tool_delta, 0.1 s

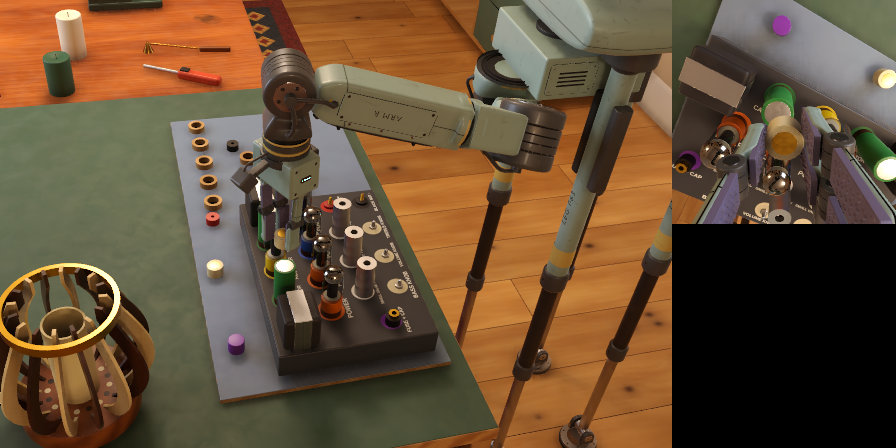R -29 756 863, 0 100 -1, -67 1 74, 25. Base. Camera 952, 4 65 76, 100 -6 0

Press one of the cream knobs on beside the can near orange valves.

R450470504499499501475 B500500500
